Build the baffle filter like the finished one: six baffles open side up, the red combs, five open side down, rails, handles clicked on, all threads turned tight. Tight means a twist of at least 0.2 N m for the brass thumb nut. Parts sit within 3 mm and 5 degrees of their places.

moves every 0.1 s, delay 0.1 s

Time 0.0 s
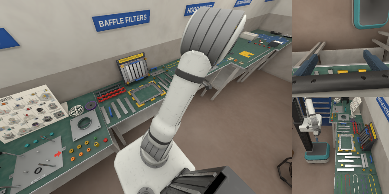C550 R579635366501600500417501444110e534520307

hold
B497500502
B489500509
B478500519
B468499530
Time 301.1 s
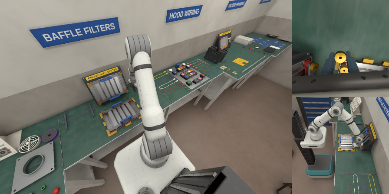C550 R474671407500600501578500437026e492545349

R479499452500481500500
R479499452500481500500
R479500453499481500500
R479500453499481500500
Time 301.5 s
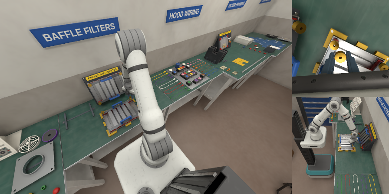C550 R465671387500600501592500461026e487538339

R478500453500481500500
R478500452500481501500
R479500452499481501500
R479500453499481500500
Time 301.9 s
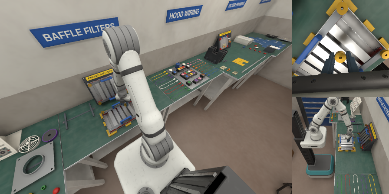C550 R456672367500600501599500488026e481533329

R479500453500481500500
R478500453500481500500
R479500453500481500500
R479500453499481500500
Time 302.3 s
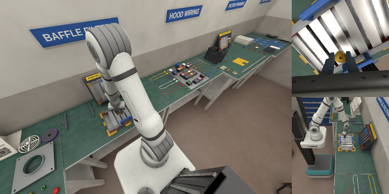C550 R446672347500600501599500516026e475530319

R479500453499482500500
R478500453500482500500
R479500455500482500500
R484500465499486500500
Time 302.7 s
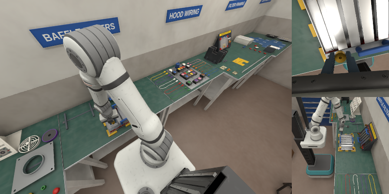C550 R437672327500600502590499543026e469528308

R490500477499491500500
R495500490
R498500497500498501500
R499500500
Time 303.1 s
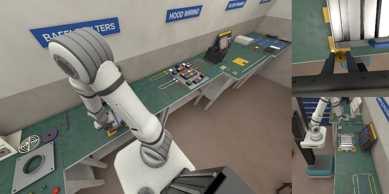C550 R433672319500600501585499553026e466528302

R500500500500500500500
hold
hold
R498506502
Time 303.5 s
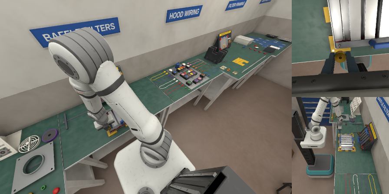C550 R433672319500600501585499553026e466528302

R496512504
R496516504
R498515502
R499509501
